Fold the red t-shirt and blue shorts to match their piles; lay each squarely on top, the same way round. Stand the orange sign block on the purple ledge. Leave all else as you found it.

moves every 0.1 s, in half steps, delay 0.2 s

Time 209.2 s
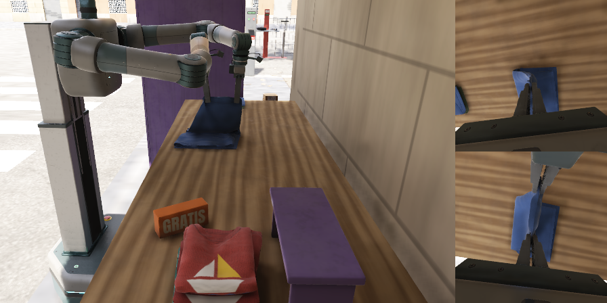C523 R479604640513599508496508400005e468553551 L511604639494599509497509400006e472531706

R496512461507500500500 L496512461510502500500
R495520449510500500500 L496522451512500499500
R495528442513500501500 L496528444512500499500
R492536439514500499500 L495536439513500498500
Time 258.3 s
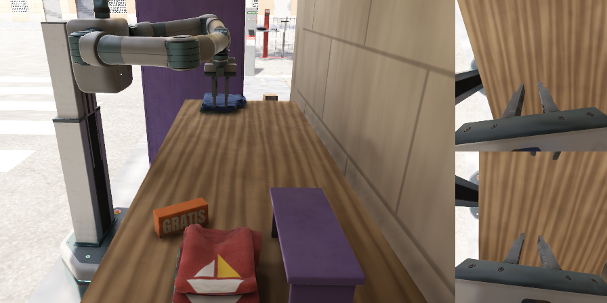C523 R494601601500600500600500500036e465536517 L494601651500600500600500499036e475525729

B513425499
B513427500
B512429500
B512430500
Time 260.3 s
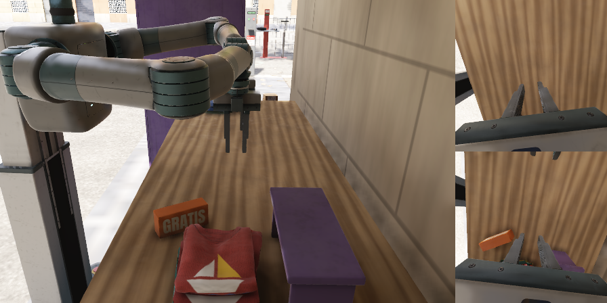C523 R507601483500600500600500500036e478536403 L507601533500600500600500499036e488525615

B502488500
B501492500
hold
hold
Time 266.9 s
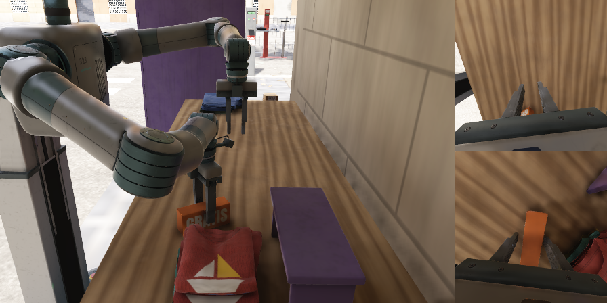C523 R484642463500600500547500412066e466563381 L508601525500600500600500499036e488525607

hold
R498498501499500498497
hold
R498498501500500500497
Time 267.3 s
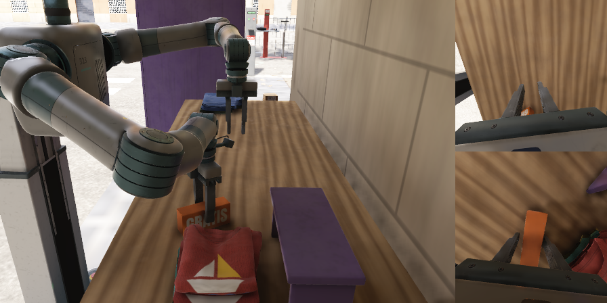C523 R484642463500600500547501412060e466563381 L508601525500600500600500499036e488525607

R498498501500500500500
R498498501500500500497
hold
R497498500500500500497
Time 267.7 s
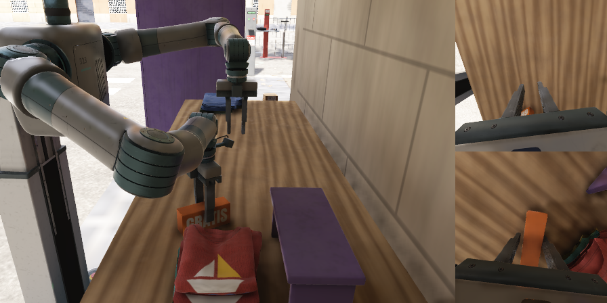C523 R484642463500600500547500412057e466563381 L508601525500600500600500499036e488525607

hold
R497498500500500500497
hold
R498498501500500500497
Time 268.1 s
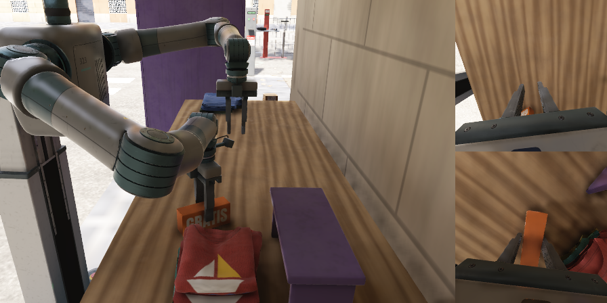C523 R484642463500600500547500412048e466563381 L508601525500600500600500499036e488525607

hold
R498498501500500500497
hold
R498498501500500500497
hold
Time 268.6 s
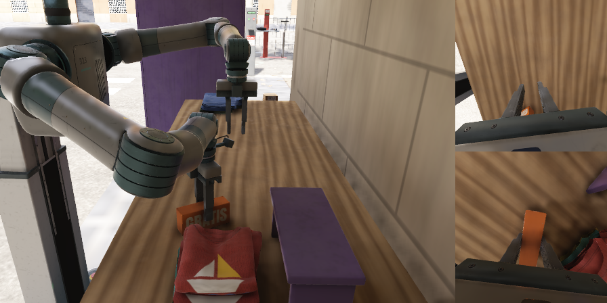C523 R484642463500600500547500412045e466563381 L508601525500600500600500499036e488525607

hold
R498486501
R498472501
R500450500
R499434498
R500416497e507448492
R502402496e507438492
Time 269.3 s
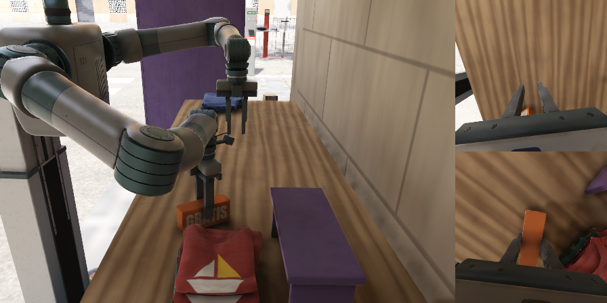C523 R484638463500600500547500412045e467560381 L508601525500600500600500499036e488525607

R507392492e506430491
R512388489500498500500
R518388484500488500500
R525392479500478500500
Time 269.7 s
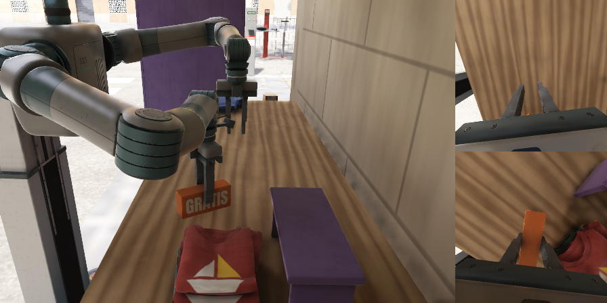C523 R485623462500600500547500412045e467549379 L508601525500600500600500499036e488525607

R531400475500468500500
R536408471500464500500
R541418465500460500500
R546426461499460498500
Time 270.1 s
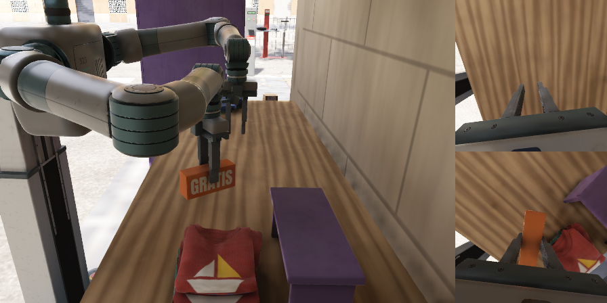C523 R489607459500600500557501418045e466540377 L508601525500600500600500499036e488525607

R552436456499460498500
R559444452499460498500
R565452447500460500500
R569462442500460500500
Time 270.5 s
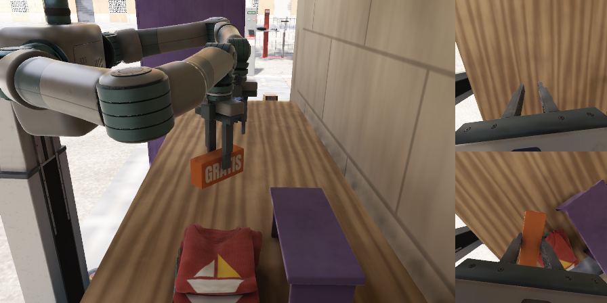C523 R497596453500600500573500432045e464535375 L508601525500600500600500499036e488525607

R574470438500460500500e492484493
R575476437499460498500e494488495
R579482435499460498500
R580490434499462498500
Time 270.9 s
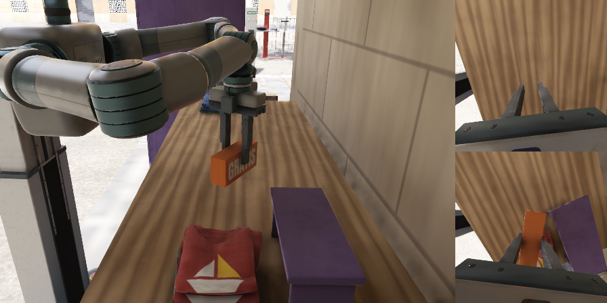C523 R508590444499600501586501450045e462532373 L508601525500600500600500499036e488525607

R583496431499460498500
R583502431499460498500
R582510432499460498500
R580516436499462498500
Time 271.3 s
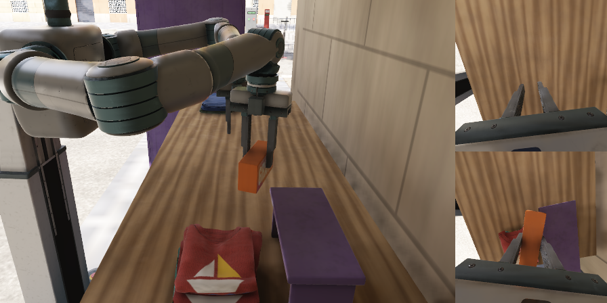C523 R522589433499600500595501469045e463533373 L508601525500600500600500499036e488525607

R570520443499464498500
R562520449499468498500
R552518459499476498500
R541516468499484498500
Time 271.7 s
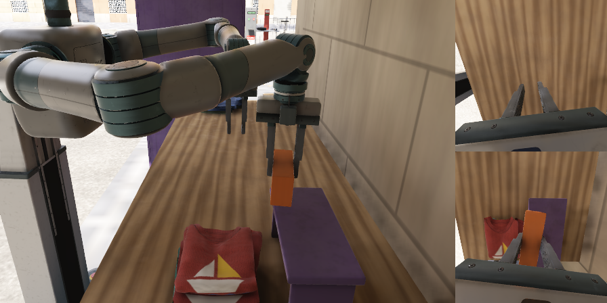C523 R534592423499600500599501490045e465534375 L508601525500600500600500499036e488525607

R529514479
R520510483
R511506492
hold
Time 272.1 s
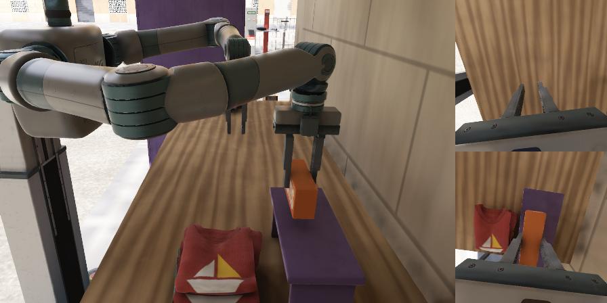C523 R541595418499600500600501498045e466535377 L508601525500600500600500499036e488525607

hold
R498496501
hold
hold
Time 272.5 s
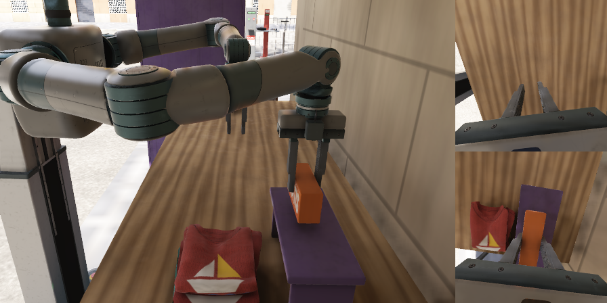C523 R542596417500600500600500499045e467536378 L508601525500600500600500499036e488525608

hold
hold
R497494502
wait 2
R498500501
R500506497
R504514492
R506520488
R506522488
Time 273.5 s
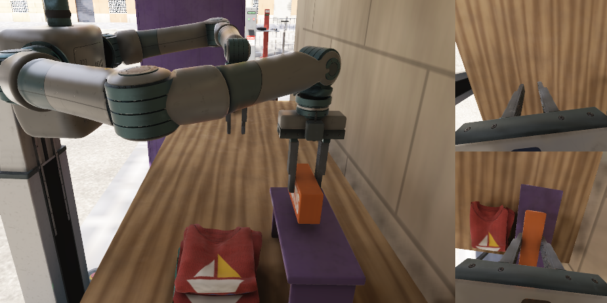C523 R542596417500600500600500499045e467536378 L508601525500600500600500499036e488525608

R504522489
R504522492
R504522492
R504520495
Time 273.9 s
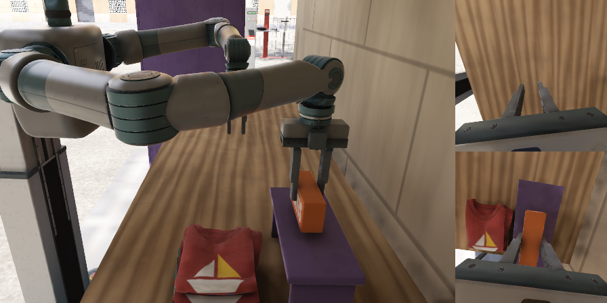C523 R544601415499600500600501499045e467538378 L508601525500600500600500499036e488525608

R502518496
R500514500
R498510501
hold
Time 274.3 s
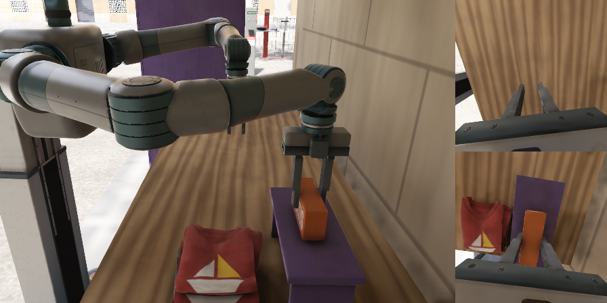C523 R545605414500600500600500499045e467540378 L508601525500600500600500499036e488525608

hold
hold
R498500501500500500510
R498500501500500500525
hold
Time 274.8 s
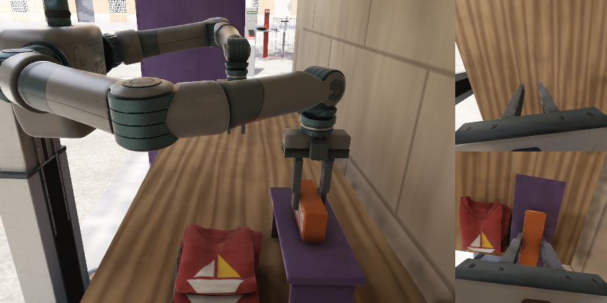C523 R545605414500600500600500499045e467541378 L508601525500600500600500499036e488525607

hold
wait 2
R497496502
R496496501500500500520
hold
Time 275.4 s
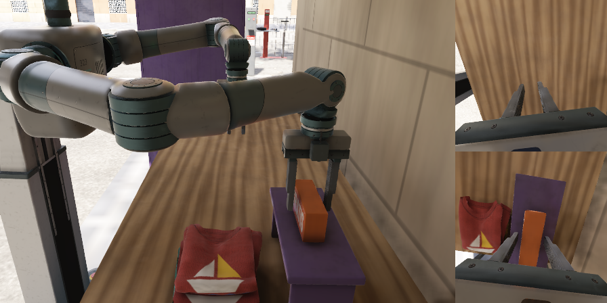C523 R545606414500600500600500499070e467541378 L508601525500600500600500499036e488525607

R496494501 L497498502500500500503
R498486501 L495496504
R498474501500500500505 L492494509500500500508
R497458502 L488490514
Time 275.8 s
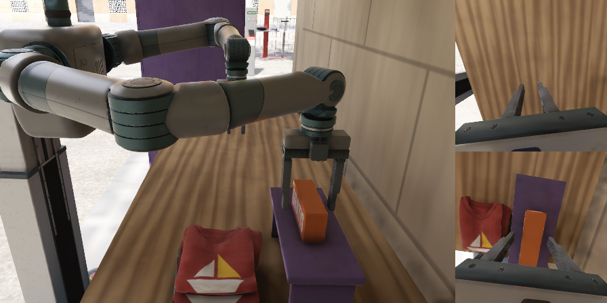C523 R545605414500600500600500499090e467541378 L508601525500600500600500499039e488525608

R497444502500500500504 L483486517500500500510
R495432504 L478482524
R492426503500500500504 L475480526500500500510
R488424504 L473478530
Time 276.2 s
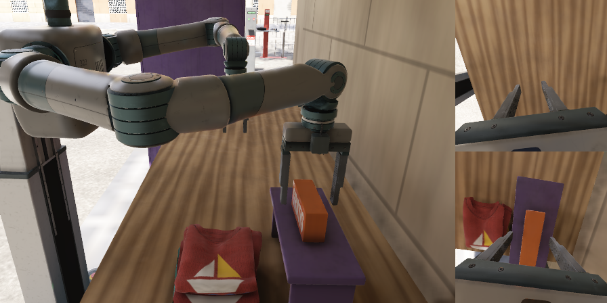C523 R545599414500600500600500499099e467537378 L506600527500600500600500499057e487524610

R484428505500500500504 L473478530500500500510
R476436505 L471478531
R470442507500500500504 L470478530500500500511
R460450510 L470478530
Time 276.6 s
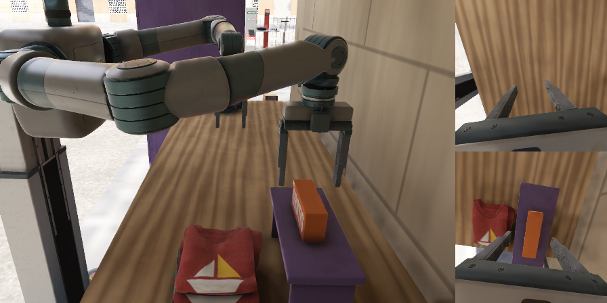C523 R543588414500600500600500499107e467532378 L502596531500600500600500499077e484523615

R451456511500500500505 L473476530500500500510
R436466515 L471476531
R426472517500500500504 L471476531500500500510
R409480522 L470478530
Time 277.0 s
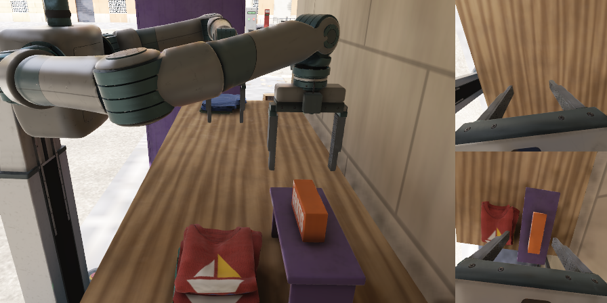C523 R537580415500600500600500499116e463529374 L498593536501600500600499499098e481521620

R395486525500500500504 L470478530500500500510
R378494530e451500454 L471478529
R365502532501500502503e443500450 L473478530500500500507
R361508533 L473480527
